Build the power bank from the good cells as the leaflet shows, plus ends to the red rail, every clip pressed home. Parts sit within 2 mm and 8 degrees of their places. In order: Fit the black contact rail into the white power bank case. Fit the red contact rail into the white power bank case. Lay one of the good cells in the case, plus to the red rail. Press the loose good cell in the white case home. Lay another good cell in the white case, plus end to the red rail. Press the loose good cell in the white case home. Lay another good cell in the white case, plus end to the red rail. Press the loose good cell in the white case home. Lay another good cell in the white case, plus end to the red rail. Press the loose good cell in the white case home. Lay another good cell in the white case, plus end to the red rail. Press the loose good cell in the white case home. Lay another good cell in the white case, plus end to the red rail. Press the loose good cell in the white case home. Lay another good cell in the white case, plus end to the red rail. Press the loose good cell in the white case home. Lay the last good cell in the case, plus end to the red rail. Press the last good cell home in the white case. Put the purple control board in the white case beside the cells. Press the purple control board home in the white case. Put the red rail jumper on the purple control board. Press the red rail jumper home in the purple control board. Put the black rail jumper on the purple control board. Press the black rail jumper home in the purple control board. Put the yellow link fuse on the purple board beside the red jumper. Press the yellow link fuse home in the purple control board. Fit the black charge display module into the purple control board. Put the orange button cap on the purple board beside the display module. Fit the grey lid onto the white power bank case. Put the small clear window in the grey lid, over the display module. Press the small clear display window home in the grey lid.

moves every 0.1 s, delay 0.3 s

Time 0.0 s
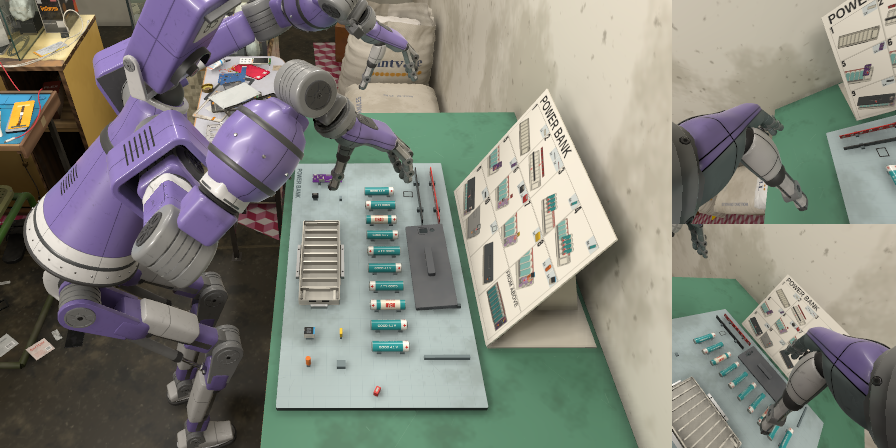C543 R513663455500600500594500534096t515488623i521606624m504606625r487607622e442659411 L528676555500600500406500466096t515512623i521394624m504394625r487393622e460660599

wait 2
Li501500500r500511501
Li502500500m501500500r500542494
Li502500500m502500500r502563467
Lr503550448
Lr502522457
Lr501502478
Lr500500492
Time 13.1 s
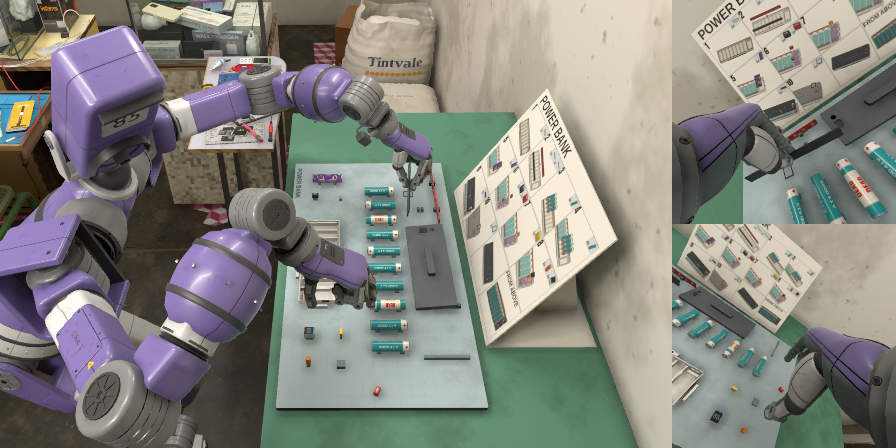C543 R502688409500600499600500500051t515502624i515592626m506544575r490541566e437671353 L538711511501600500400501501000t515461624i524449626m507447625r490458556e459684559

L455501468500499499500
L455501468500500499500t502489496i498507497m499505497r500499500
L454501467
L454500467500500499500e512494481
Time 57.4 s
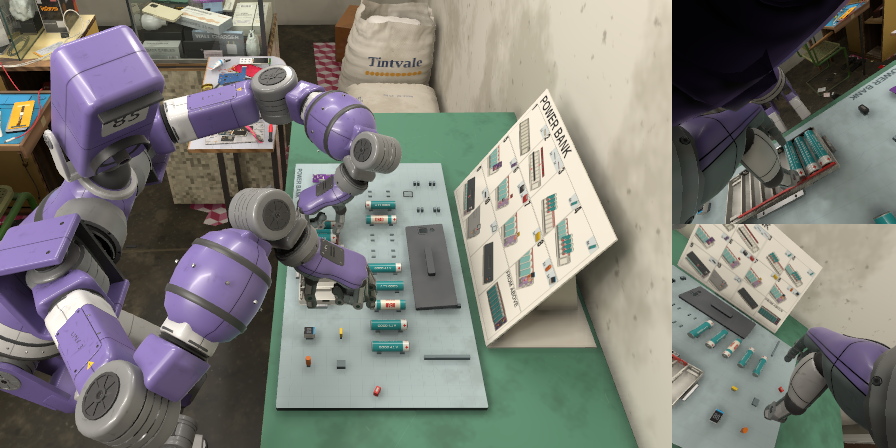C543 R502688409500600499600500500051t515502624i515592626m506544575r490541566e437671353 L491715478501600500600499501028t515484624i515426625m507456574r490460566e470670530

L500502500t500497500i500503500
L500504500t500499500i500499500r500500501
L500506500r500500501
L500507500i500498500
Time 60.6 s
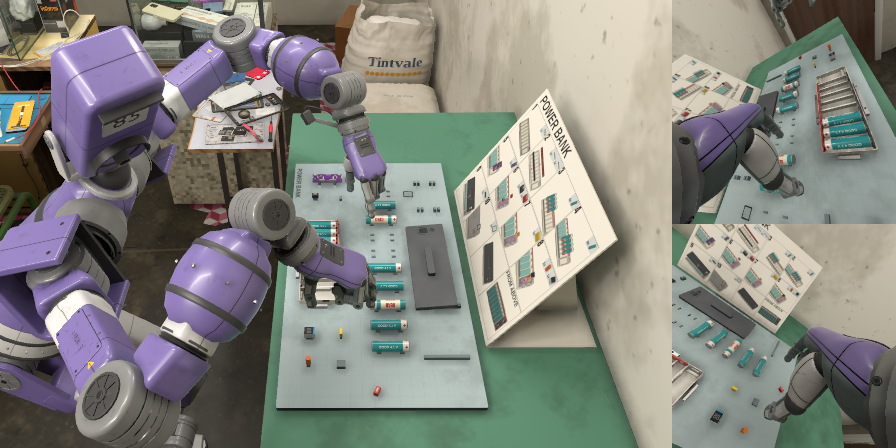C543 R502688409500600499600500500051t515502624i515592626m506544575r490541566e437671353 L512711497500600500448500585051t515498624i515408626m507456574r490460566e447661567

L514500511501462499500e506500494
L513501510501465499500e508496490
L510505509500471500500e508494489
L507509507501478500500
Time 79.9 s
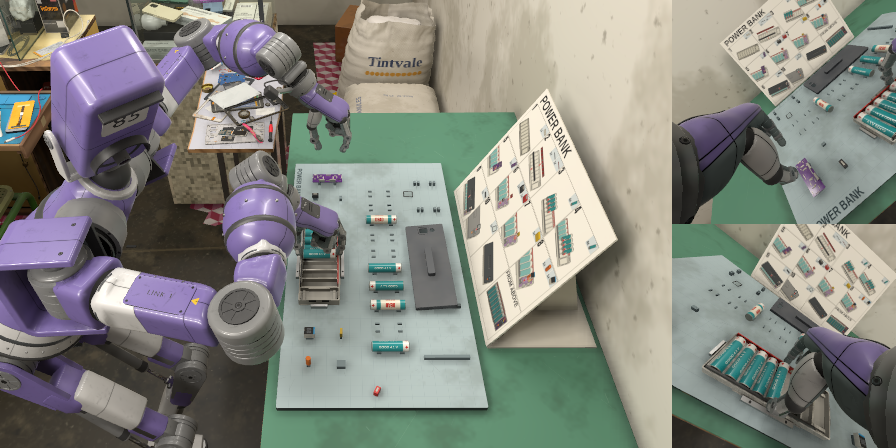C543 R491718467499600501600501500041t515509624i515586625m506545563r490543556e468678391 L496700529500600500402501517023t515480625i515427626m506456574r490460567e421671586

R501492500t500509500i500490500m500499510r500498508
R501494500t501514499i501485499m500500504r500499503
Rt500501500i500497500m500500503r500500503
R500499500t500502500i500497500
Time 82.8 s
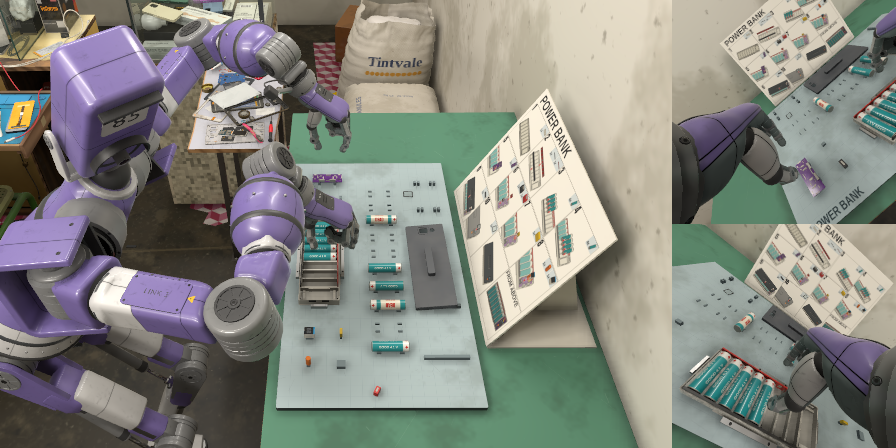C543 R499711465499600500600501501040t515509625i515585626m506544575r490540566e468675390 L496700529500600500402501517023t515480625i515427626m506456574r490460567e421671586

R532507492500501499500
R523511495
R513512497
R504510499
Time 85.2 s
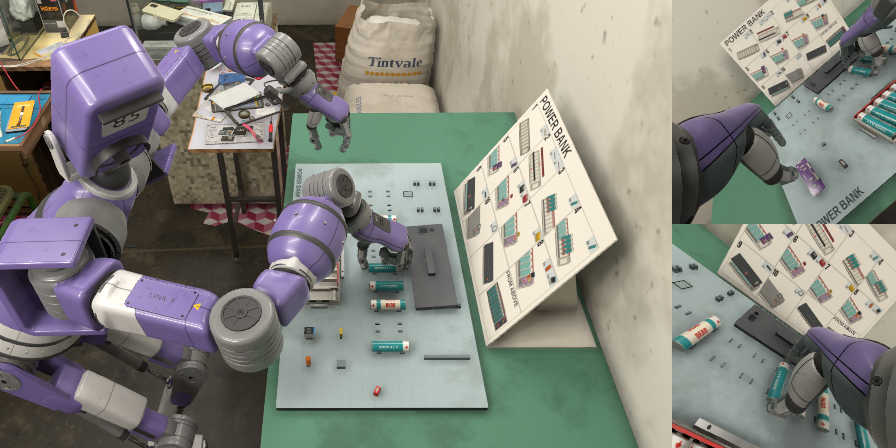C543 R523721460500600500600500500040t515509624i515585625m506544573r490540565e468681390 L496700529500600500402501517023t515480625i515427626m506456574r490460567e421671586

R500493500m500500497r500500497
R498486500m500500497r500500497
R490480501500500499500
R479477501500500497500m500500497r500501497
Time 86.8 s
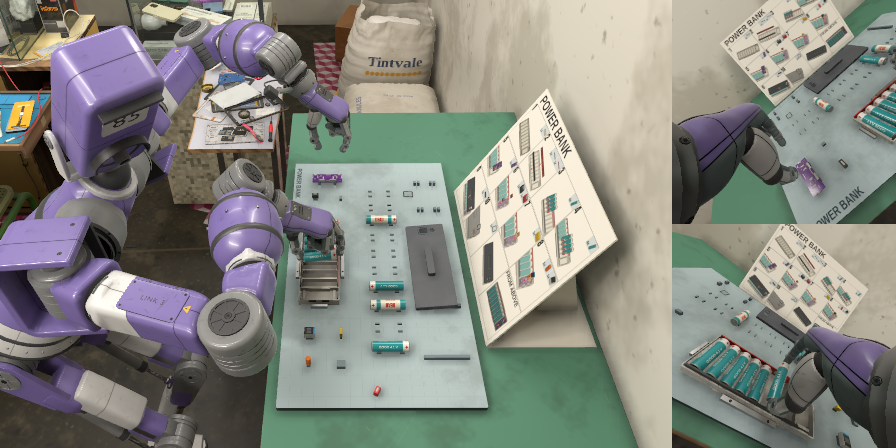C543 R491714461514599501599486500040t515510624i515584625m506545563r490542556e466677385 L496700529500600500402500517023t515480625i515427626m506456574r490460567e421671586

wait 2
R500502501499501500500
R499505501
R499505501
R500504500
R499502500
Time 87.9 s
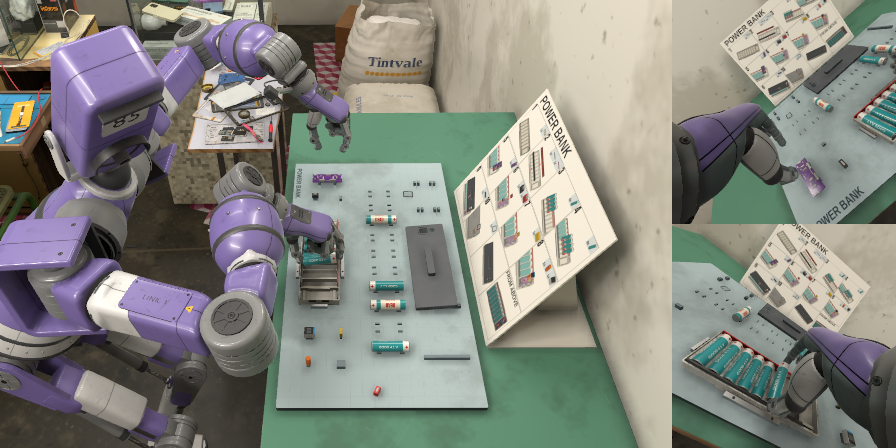C543 R491716461513599500599487499040t515510624i515584625m506545563r490542556e466678386 L496700529500600500402500517023t515480625i515427626m506456574r490460567e421671586

R501502500500500508500
R501502500500500507500
R501502500500500505500t501511499i501488499r500501500
R501501500t500504500i500496500r500501500
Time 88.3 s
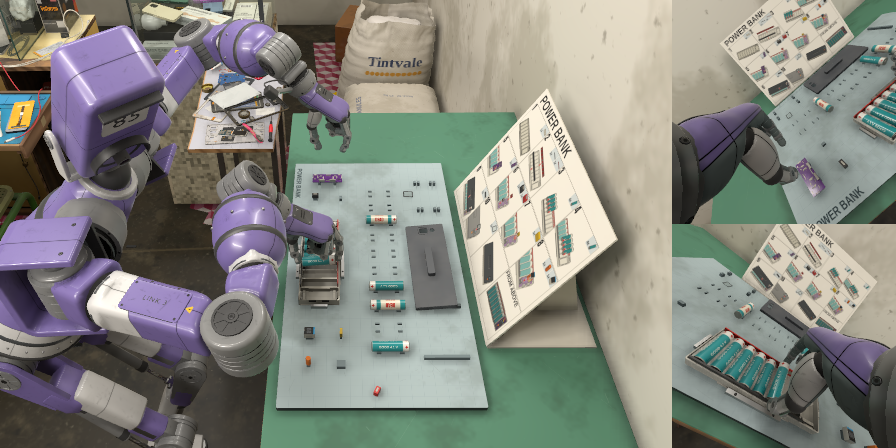C543 R491717461507600500600493499039t515510624i515585625m506545563r490542556e466678386 L496700529500600500402500517023t515480625i515427626m506456574r490460567e421671586

R501501500t500499500i500501500r500499500
Rt500499500i500501500r500499500
R501499500t500498500i500502500
R501496500t500498500i500502500
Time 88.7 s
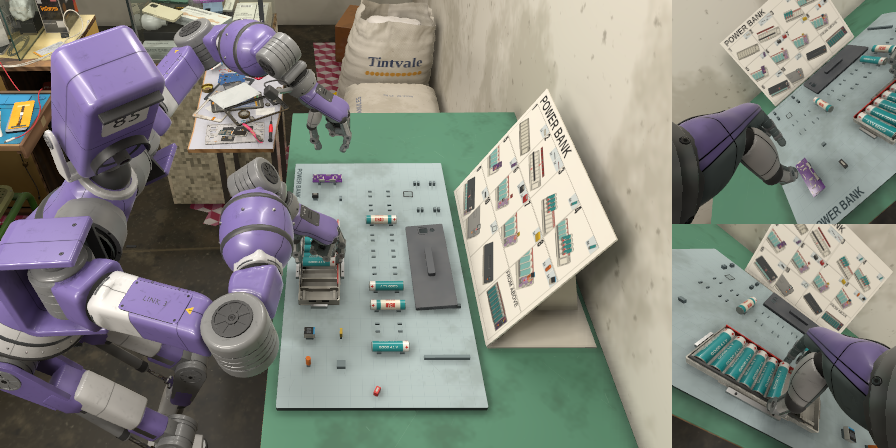C543 R491718461499600500600501499040t515510624i515585625m506545563r490543556e466679386 L496700529500600500402500517023t515480625i515427626m506456574r490460567e421671586

R502492499500499499500t500502500i500497500m500499511r500498510
R501492499t500508500i500491500m500499510r500498509
R500493500t501514499i501485499m500500504r500500504
Rt500502500i500497500m500500503r500500503
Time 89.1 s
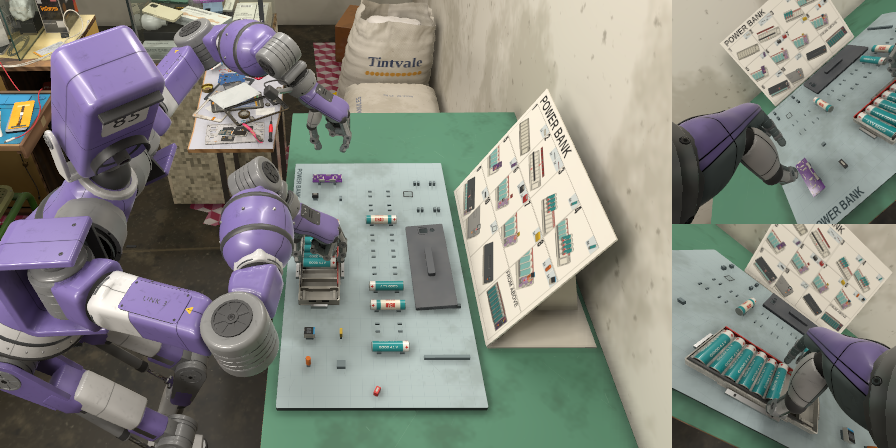C543 R491717461499600500600501499044t515507625i515588625m506545563r490542556e466678386 L496700529500600500402500517023t515480625i515427626m506456574r490460567e421671586

Rt500502500i500497500
Rt500501500i500497500
Rt500503500i500495500
Rt500501500i500500501
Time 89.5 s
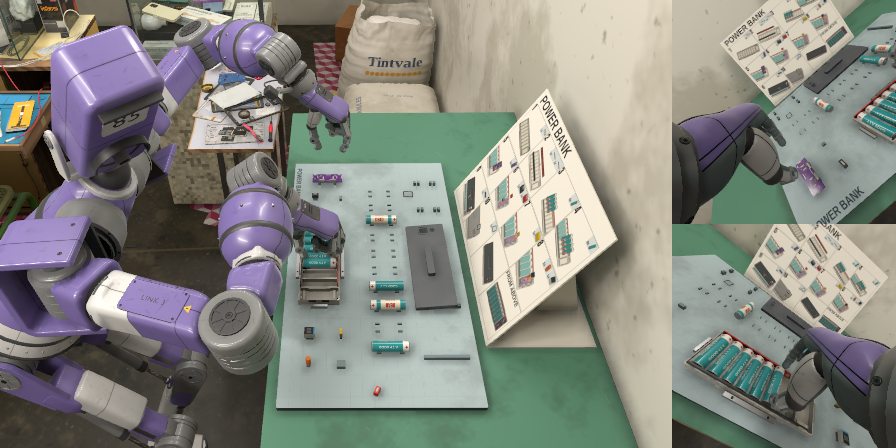C543 R492714461500600500600500500029t515516624i515578625m506543573r490540565e466677386 L496700529500600500402501517023t515480625i515427626m506456574r490460567e421671586

Rt500505500i500495500m500500499r500500499
Rt500502500i500499500m500501500r500501500
Rt500504499i500495499r500500499
R500502500t499500500i500501500m500500501r500500501
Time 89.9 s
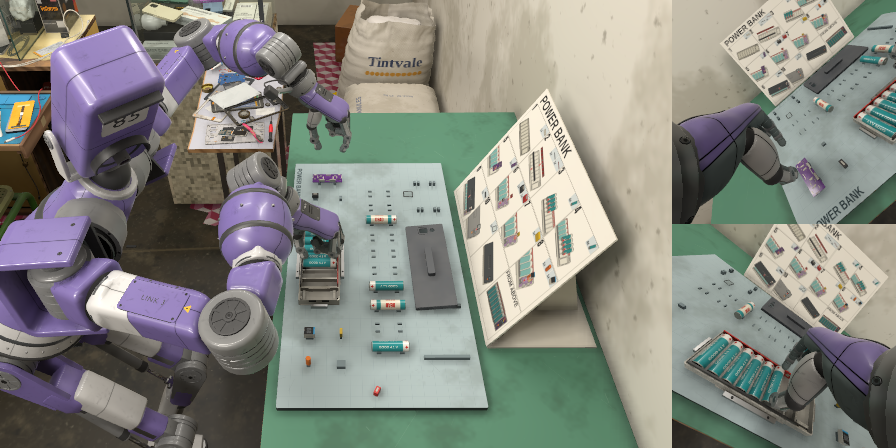C543 R492714461500600500600500500026t515518624i515575626m506543574r490540566e466677386 L496700529500600500402501517023t515480625i515427626m506456574r490460567e421671586

R500505500t500499500
R500506500
R500507500
R500508499i499502500
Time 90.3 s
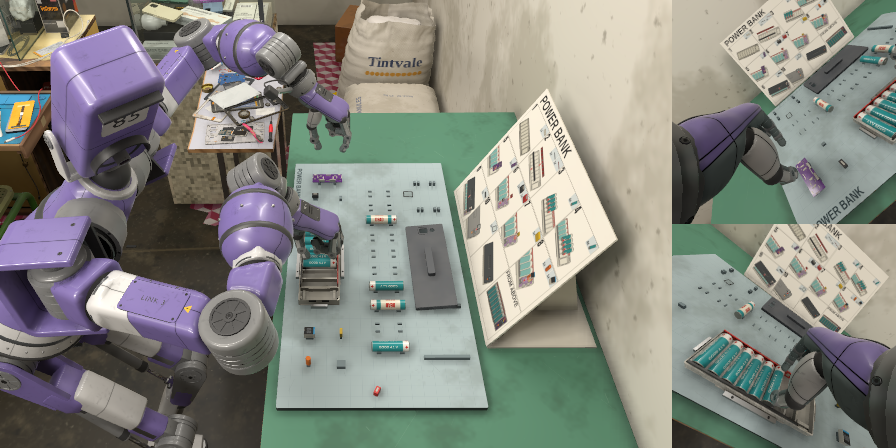C543 R492715461500600500600500500021t515522624i515571625m506544574r490540566e466677386 L496700529500600500402501517023t515480625i515427626m506456574r490460567e421671586

R500508499
hold
hold
hold
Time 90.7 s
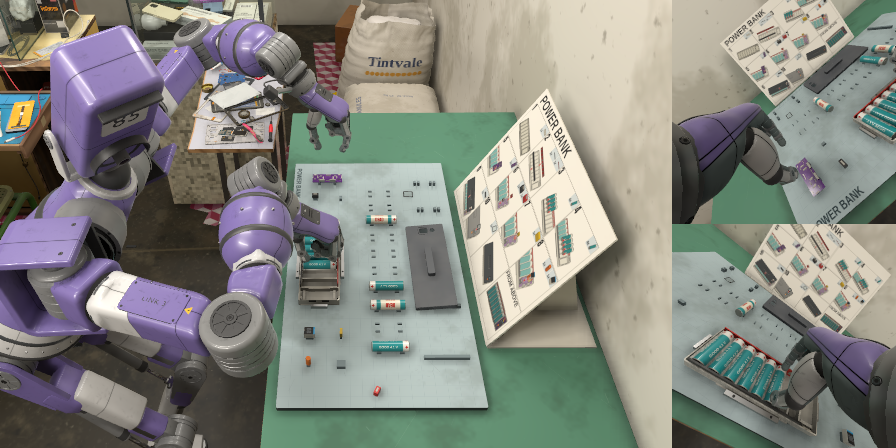C543 R492717461500600500600500500022t515521624i515572625m506544575r490540567e466678386 L496700529500600500402501517023t515480625i515427626m506456574r490460567e421671586

R501497499t500499501i500503501
R502490497t500495501i500506501
R509484487t500491500i500510500
R516484475t500487500i500513500
R522490465t500486500i500513500
R525497460
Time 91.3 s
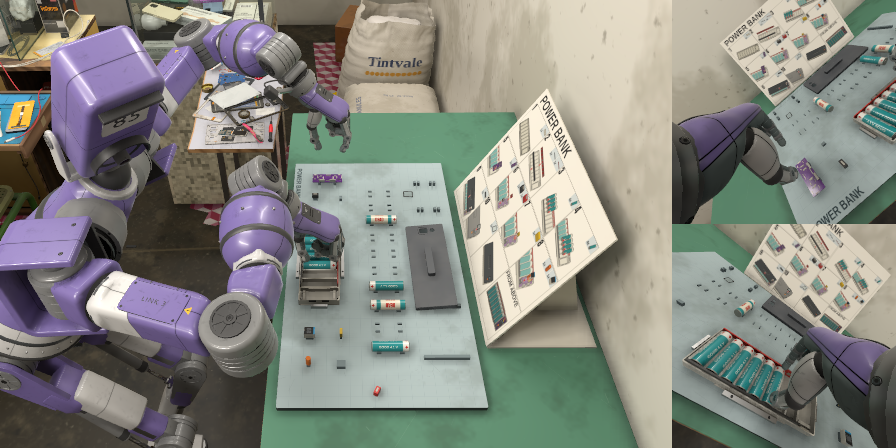C543 R492715461500600500600500500025t515519625i515575626m506544575r490540567e466678386 L496700529500600500402500517023t515480625i515427626m506456574r490460567e421671586

R527500457
R528500456
R527500457
R527500457
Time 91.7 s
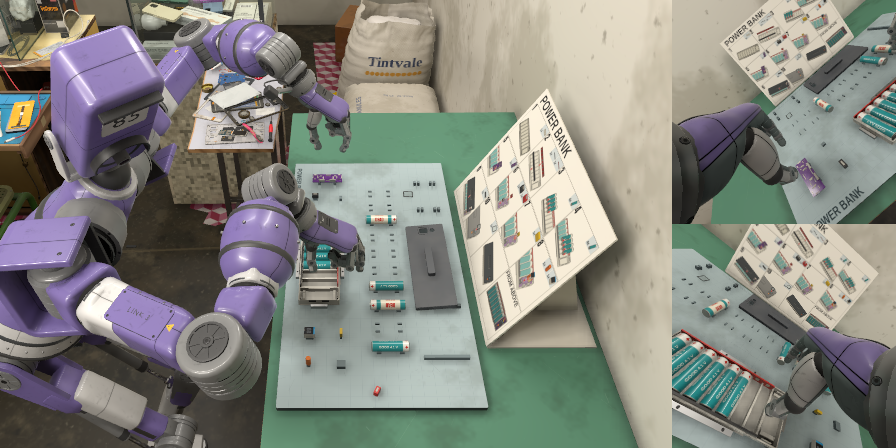C543 R501711447500600500600500500048t515504625i515591626m506544575r490540567e460677374 L496700529500600500402501517023t515480625i515427626m506456574r490460567e421671586

R526500458500500500500
R524501461
R519506470
R514510478
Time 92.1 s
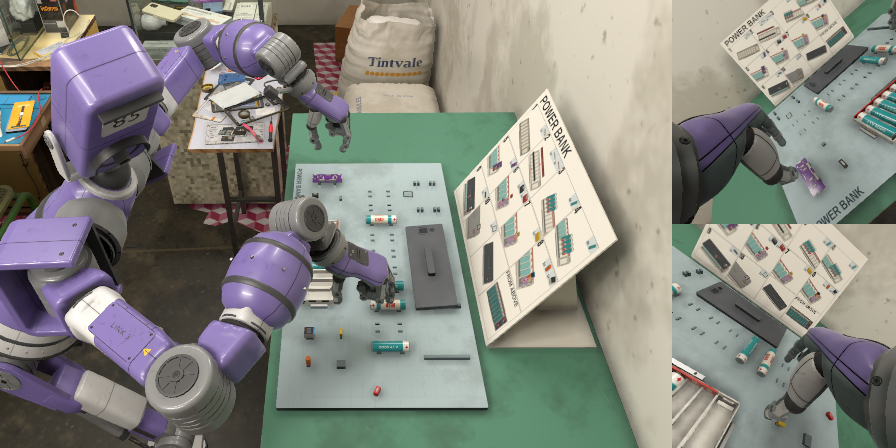C543 R513711428500600500600500500050t515502625i515591626m506544575r490540567e452680364 L496700529500600500402501517023t515480625i515427626m506456574r490460567e421671586

R508512488e496503496
R503511496e498502498
R500506500e499501499
hold
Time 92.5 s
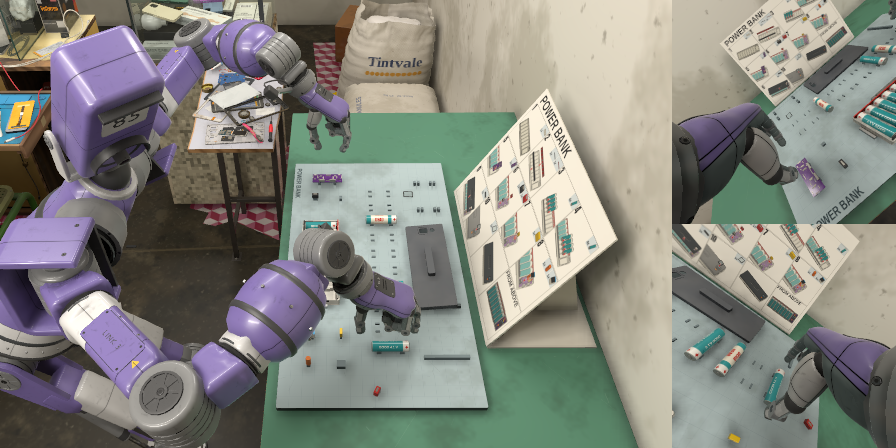C543 R521713416499600500600501500050t515502625i515591626m506544575r490540567e448682360 L496700529500600500402501517023t515480625i515427626m506456574r490460567e421671586

hold
R500500500
hold
hold
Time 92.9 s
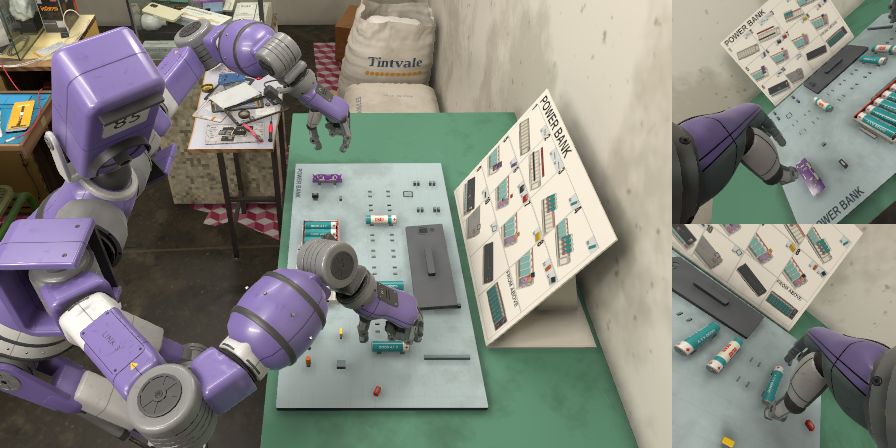C543 R522716414499600500600501500050t515502625i515591626m506544575r490540567e447682359 L496700529500600500402501517023t515480625i515427626m506456574r490460567e422671586

R500505500500501501500
R500509500
R500509500
R500507500t500501500
R500505500t500503500i500497500
R500503500
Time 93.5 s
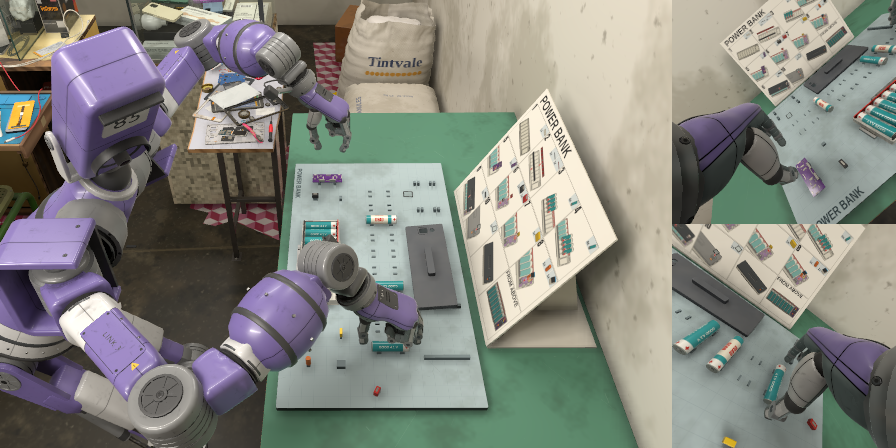C543 R522718414499600500600501499050t515502625i515591626m506544575r490540567e447683359 L496700529500600500402501517023t515480625i515427626m506456574r490460567e422671586

Rt500503500
Rt500503500i500497500
Rt500503500
Rt500503500
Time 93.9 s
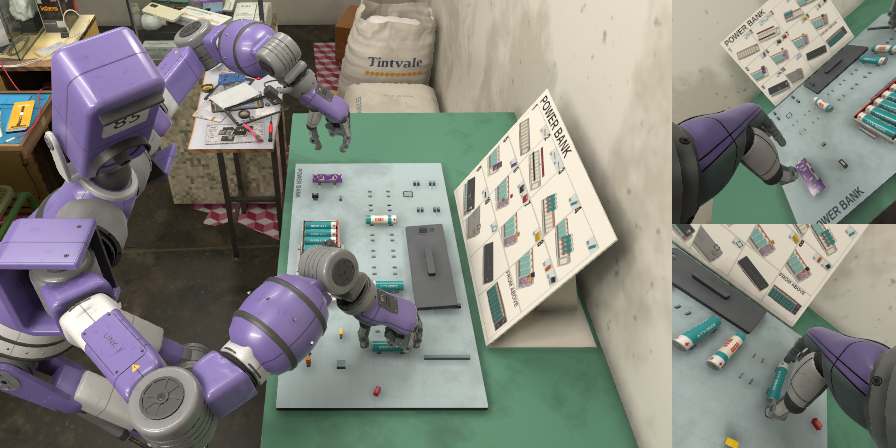C543 R522720414499600500600501499047t515504625i515589626m506544575r490540567e447684359 L496700529500600500402501517023t515480625i515427626m506456574r490460567e422671586

Rt500503500i500497500
Rt500503500
Rt500499500i500502500
Rt500504500i500497500m500500499r500500499
Rt501510500i501491500m500500497r500500497
Rt501514499i501486499
Rm500500497r500500497
Rt500514499i500486499m500500497r500500497
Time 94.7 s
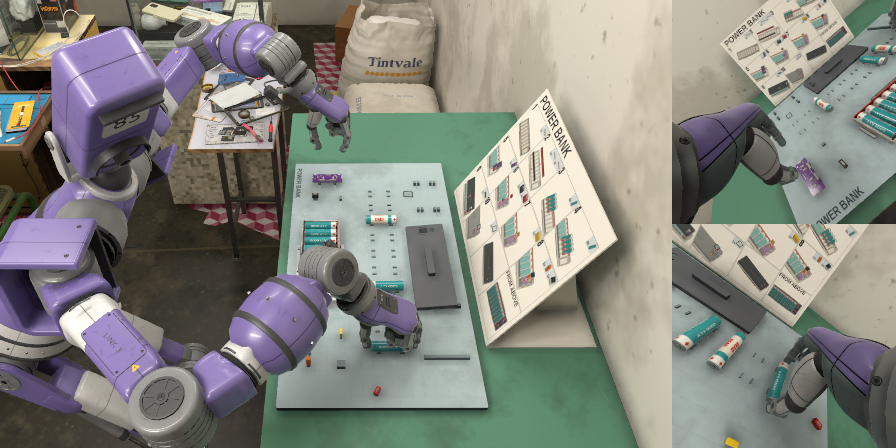C543 R522720414499600500600501499041t515509625i515586626m506544574r490540566e447684359 L496700529500600500402501517023t515480625i515427626m506456574r490460567e422671586

Rt500515499i501486499m500500497r500500497
Rm500500497r500500497
Rm500500497r500500497
hold
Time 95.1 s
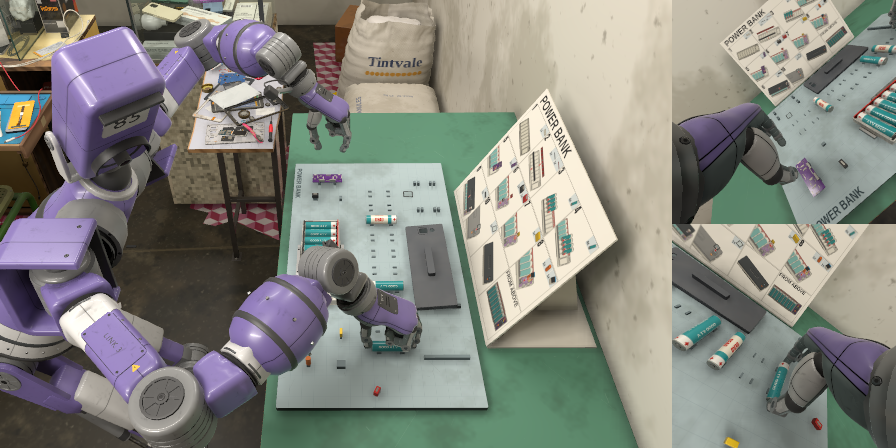C543 R522720414499600500600501499039t515510625i515584626m506544570r490540562e447684359 L496700529500600500402500517023t515480625i515427626m506456574r490460567e422671586

Rm500500497r500501497
R500499500
R500492500
R498483502t501515499m500501498r500501499
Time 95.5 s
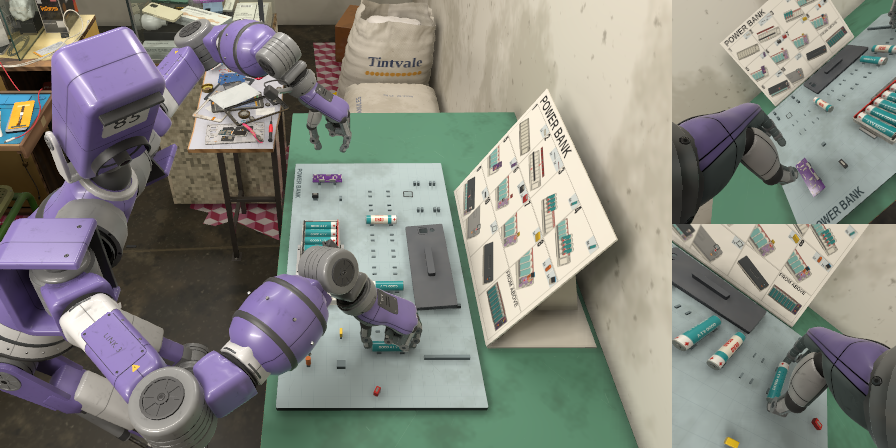C543 R522720414499600500600501499039t515510625i515584626m506544566r490540558e447684359 L496700529500600500402500517023t515480625i515427626m506456574r490460567e422671586

R491479513500500498500
R482479525500500497500
R474486536500500497500
R469495543500500497500
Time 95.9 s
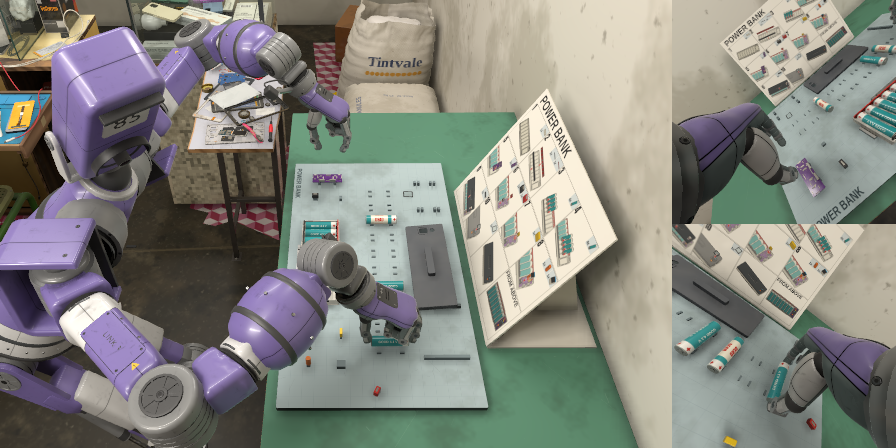C543 R522717414499600500600501499039t515510625i515584626m506544564r490542556e448683359 L496700529500600500402500517023t515480625i515427626m506456574r490460567e422671586

R467499546500500496500
R467500546500500496500
R468501543500500497500e519492523
R470501541500500497500
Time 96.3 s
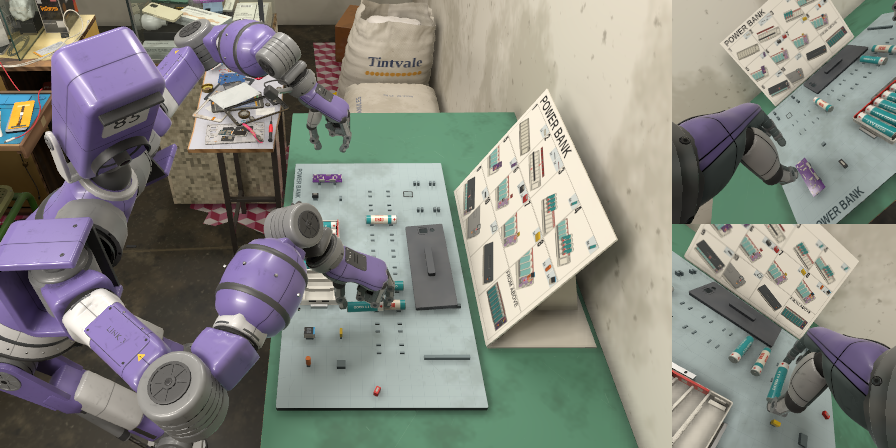C543 R512711428504600500600496499040t515510625i515584626m506545563r490542556e451680363 L496700529500600500402500517023t515480625i515427626m506456574r490460567e422671586

R474501536500500497500
R479503529500500498500
R487506518500500499500
R494508508
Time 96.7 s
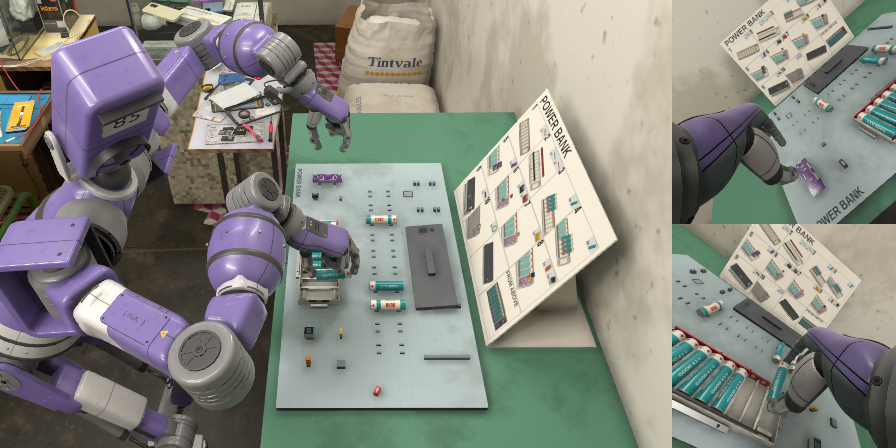C543 R496711449511599500599489499040t515510625i515584626m506545563r490542556e459677373 L496700529500600500402500517023t515480625i515427626m506456574r490460567e422671586

R498506503
Rt502515499i500486499r500501500
hold
hold
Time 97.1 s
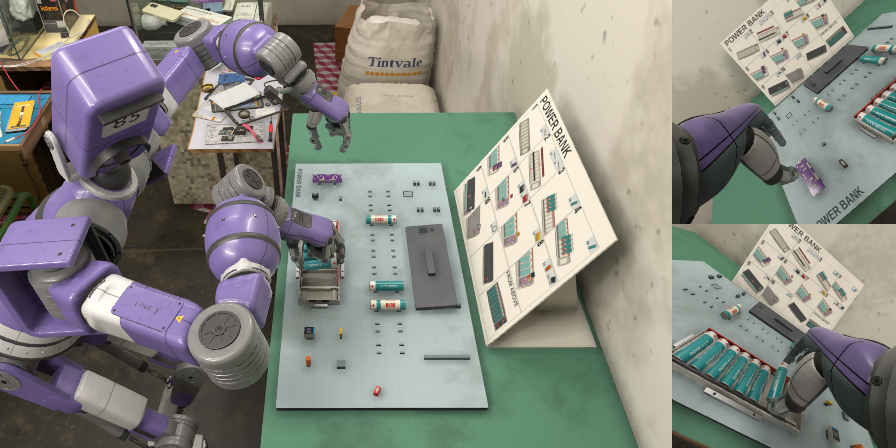C543 R491714456513599500599487499040t515510625i515584626m506545563r490542556e464677381 L496700529500600500402500517023t515480625i515427626m506456574r490460567e422671586

hold
R499503499500501500500
R499507499
R499507500500501500500
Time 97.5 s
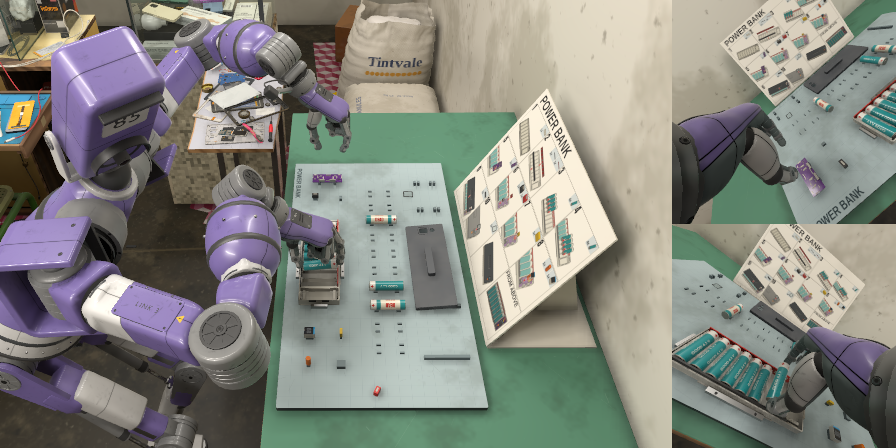C543 R492714456513599500599487499040t516510625i514584626m506545563r490543556e464678381 L496700529500600500402501517023t515480625i515427626m506456574r490460567e421671586

R500505500
R499502500
R498501500
R498501500500500502500
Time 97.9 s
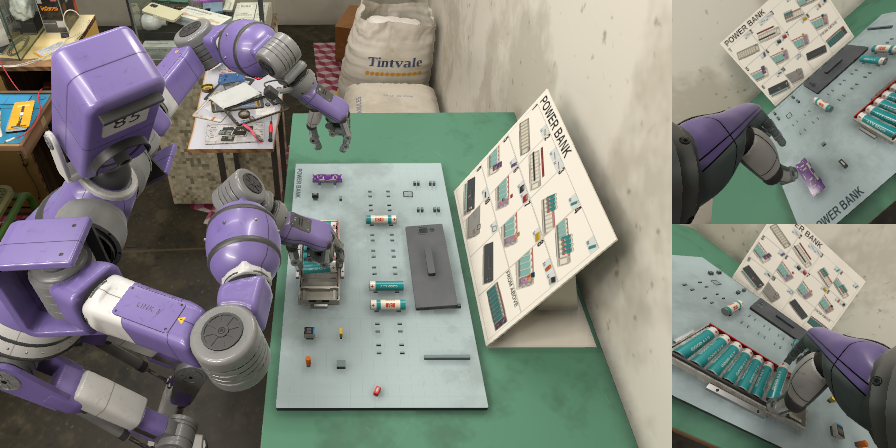C543 R491716456513599500599487498040t516510625i514584626m506545563r490543556e464679381 L496700529500600500402500517023t515480625i515427626m506456574r490460567e421671586

R499501500500500505500t500515498i502486499
R501502500500500507500
R502503500500500508500
R502502500501500507500
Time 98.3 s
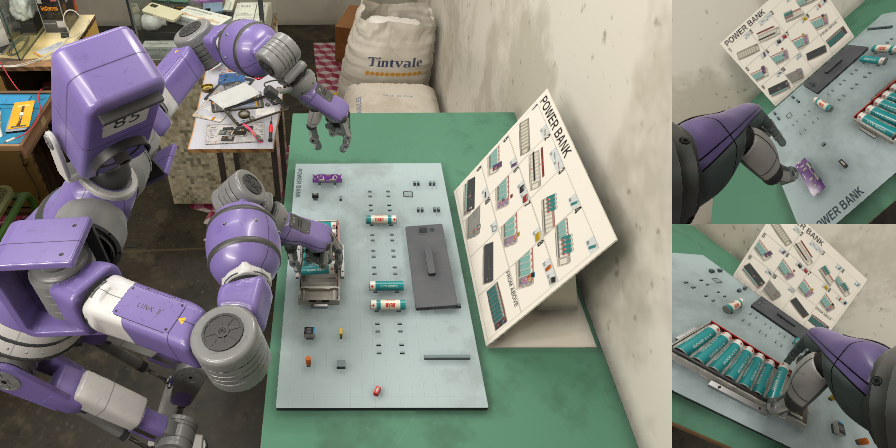C543 R490717456510599499599489497040t516510625i514584626m506545563r490543556e464679381 L496700529500600500402501517023t515480625i515427626m506456574r490460567e421671586

R501501500501500505500t500510500i501489500
R501501500500500502500t500503500i500496500
R501501500t500499500i500501500
R501501500t500499500
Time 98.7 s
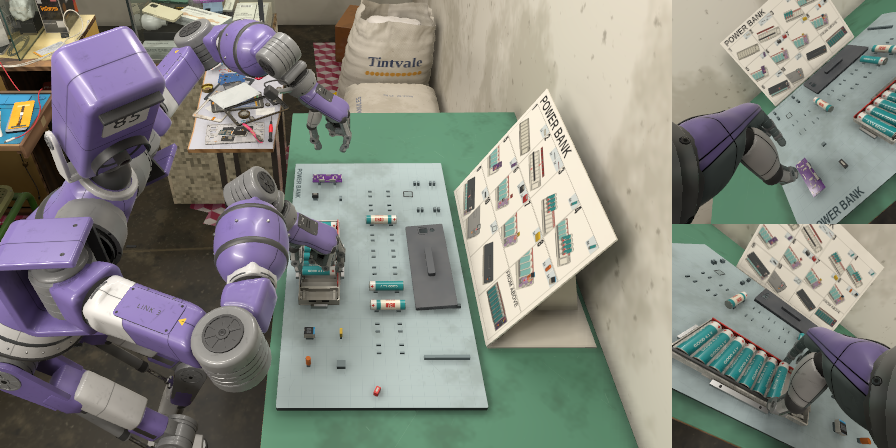C543 R491718456500600500600500497039t515510624i515585626m506545563r490543556e464680381 L496700529500600500402500517023t515480625i515427626m506456574r490460567e421671586

R501500500t500499500i500502500
R501496500500499500500t500498500i500502500
R501492500500498499500t499500500i500497500m500499511r500497510
R501492500t499500500i500491500
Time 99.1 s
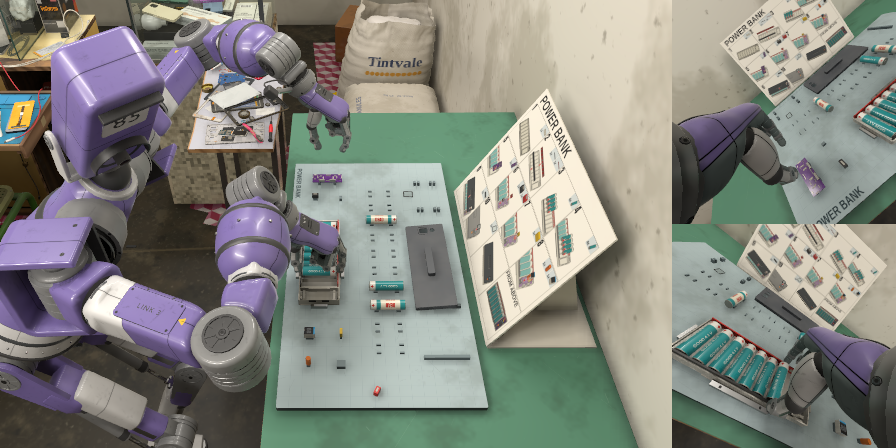C543 R491718456499600500600501497042t515508624i515587625m506545563r490543556e464680381 L496700529500600500402501517023t515480625i515427626m506456574r490460567e421671586

R500494500t500499500i500488500
Rt501501500i500497500
R500499500t501509500i500497500m500500499r500500499
Rt500501500i500497500m500500501r500500501
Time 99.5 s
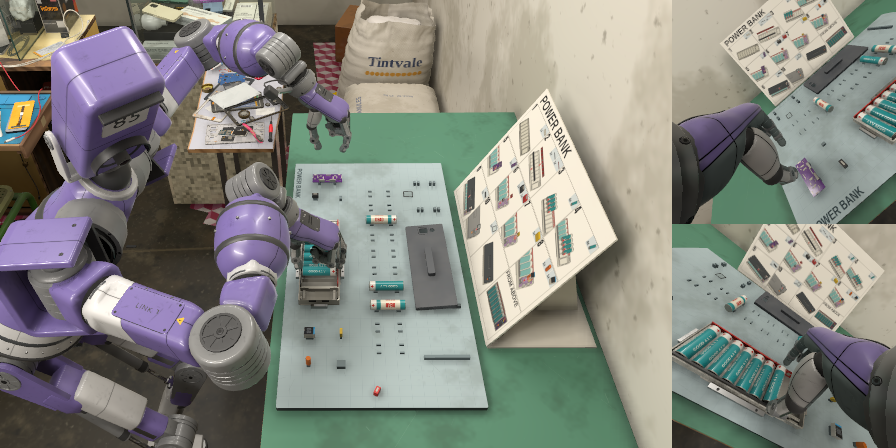C543 R492715456500600500600500499040t514507624i515581626m506543573r490540565e464678381 L496700529500600500402501517023t515480625i515427626m506456574r490460567e421671586

Rt500505500i500495500m500500501r500500501
Rt500504500r500500501
hold
Rt500504500
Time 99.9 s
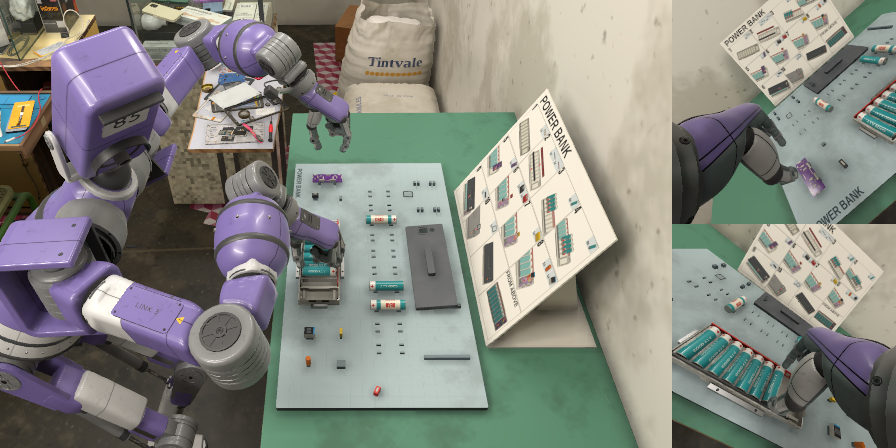C543 R492715456500600500600500499033t515511624i515576626m506544574r490540566e464678381 L496700529500600500402500517023t515480625i515427626m506456574r490460567e421671586

Rt500505500
R500502500t500501500i500498500
R500505500t500506499i500492499m500500498r500500498
R500507500t500502500i499500500m499500500r500500499
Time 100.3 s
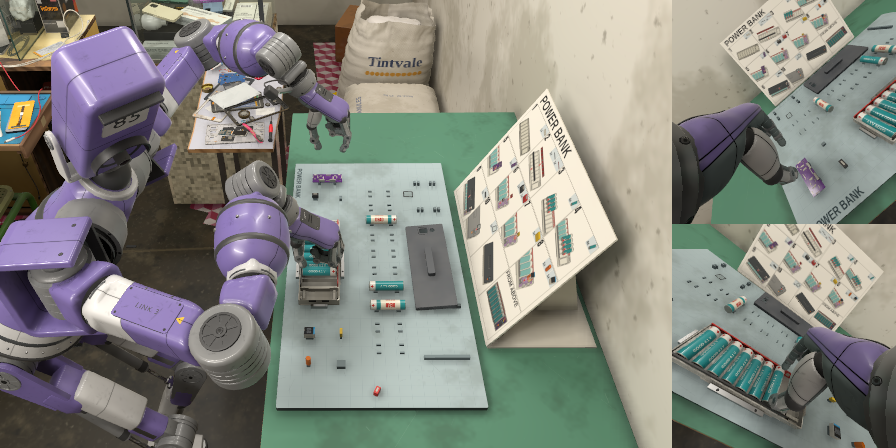C543 R492715456500600500600500499028t515516624i515574626m506544574r490540566e464678381 L496700529500600500402501517023t515480625i515427626m506456574r490460567e421671586

R500507500i500502500m500500501
R500508499m500500501r500500501
R500508499i500503500
R500506500i500504500
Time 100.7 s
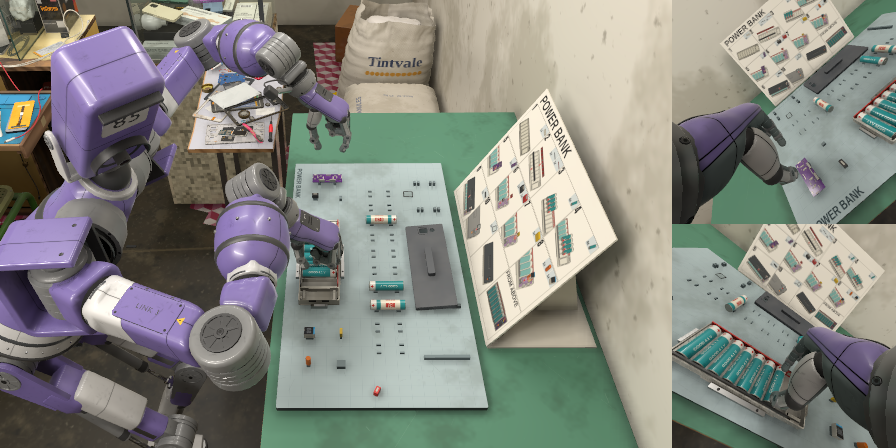C543 R492716456500600500600500499022t515520624i515570625m506543573r490540565e464679381 L496700529500600500402501517023t515480625i515427626m506456574r490460567e421671586

hold
R501505499
R501505499
R501505499500500500500i499503501
hold
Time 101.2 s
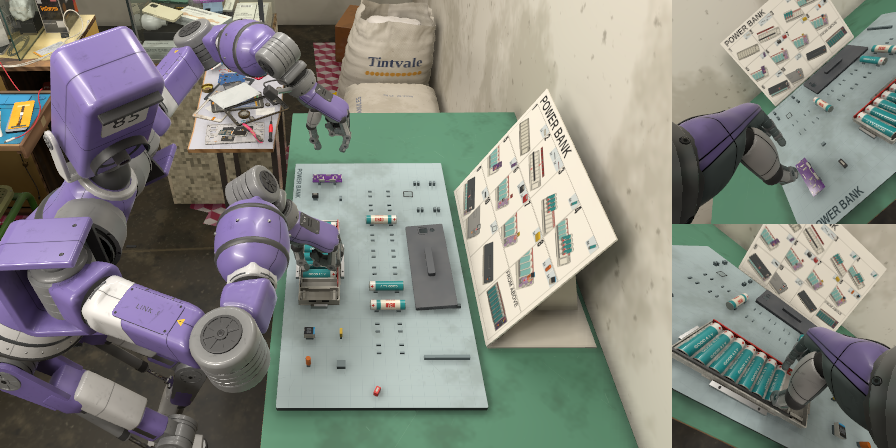C543 R491717456500600500600500499022t515521624i516573625m506543574r490540566e464680381 L496700529500600500402501517023t515480625i515427626m506456574r490460567e421671586

R501504499
R501498499
R503492499t500497500i499506500
R514485496t500491500i500509500
R526484493t500486500i500511500
R537490491t500485500i500513500
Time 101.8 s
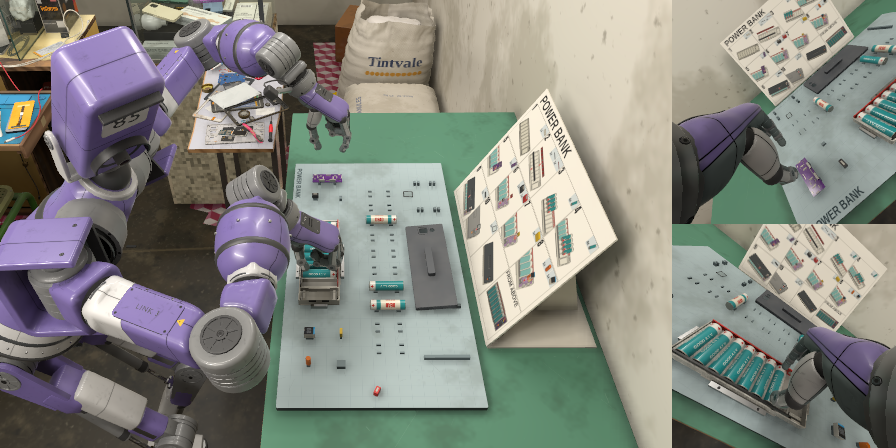C543 R492716456500600500600500499024t515520624i515575626m506543574r490540566e464679381 L496700529500600500402500517023t515480625i515427626m506456574r490460567e421671586

R544497490
R545500489
R541501489t500498500
R533506491
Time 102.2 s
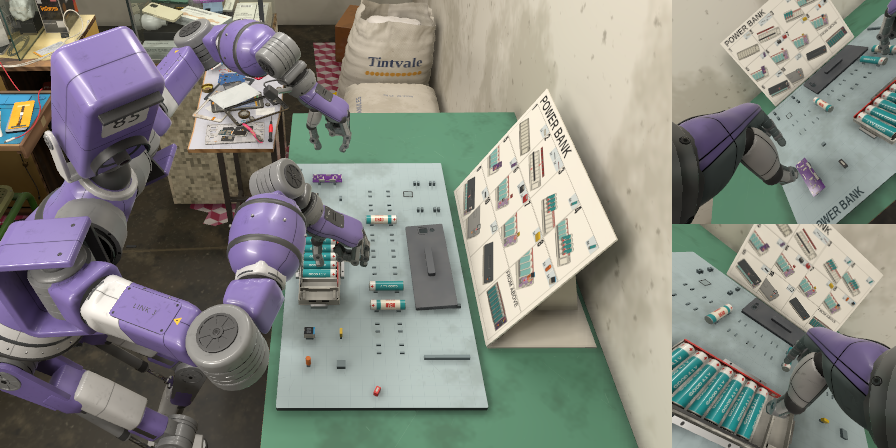C543 R504711453499600500600501499046t515505625i515589626m506543574r490540566e463677380 L496700529501600500402501517023t515480625i515427626m506456574r490460567e421671586

R523511494
R512513497
R504511500
hold
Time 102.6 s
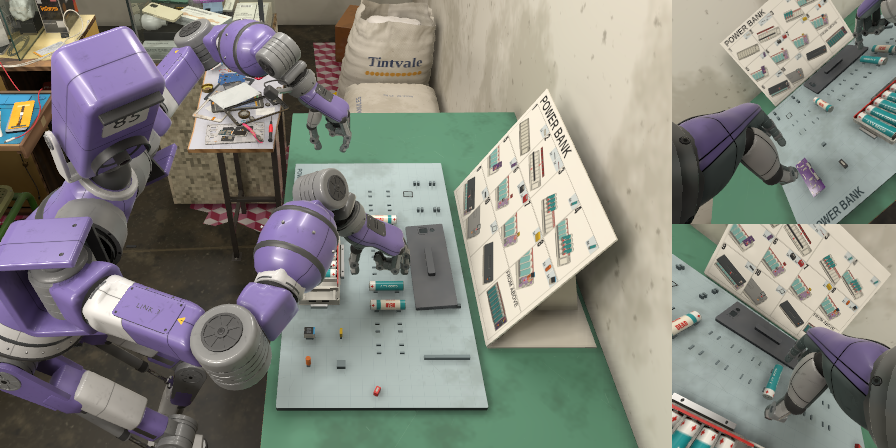C543 R521713449499600500600501499051t515502624i514592626m506543574r490540566e464679381 L496700529500600500402501517023t515480625i515427626m506456574r490460567e421671586

hold
hold
hold
hold
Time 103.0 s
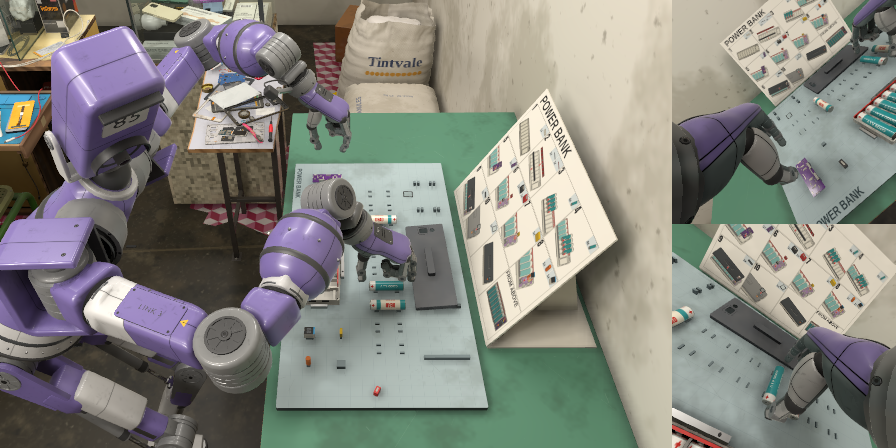C543 R523716448500600500600500499051t515502624i514592626m506543574r490540566e464681381 L496700529500600500402501517023t515480625i515427626m506456574r490460567e421671586

R500505500
R500509500500499501500
R500509499
R500506499t500502500i500499500
R500504500t500505500i500497500
hold
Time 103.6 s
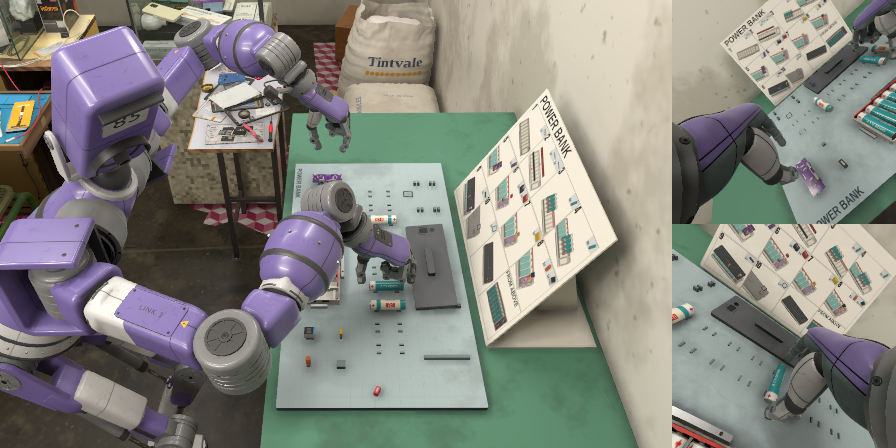C543 R523718448499600500600501500051t515502624i514592626m506543574r490540566e464682381 L496700529500600500402501517023t515480625i515427626m506456574r490460567e421671586

R500501500t500504500i500497500
R500501500t500504500i500497500
Rt500504500i500497500
Rt500504500i500496500
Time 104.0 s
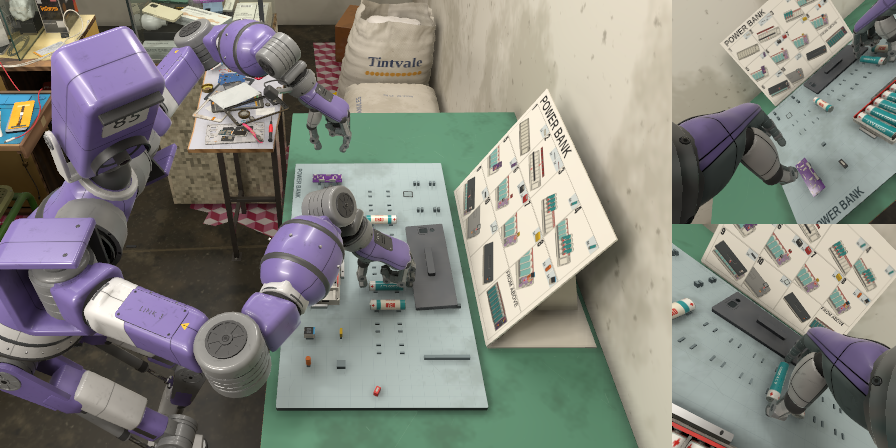C543 R523720448499600500600501500046t515506624i515589626m506543574r490540566e464683381 L496700529500600500402501517023t515480625i515427626m506456574r490460567e421671586

Rt500499500
Rt501503500i501498500
Rt501509500i501493500m500500497r500500498
Rt501515499i501488500r500500497
R500498500i501487500m500500497r500500497
R500492500t500515499i501485499m500500497r500500497
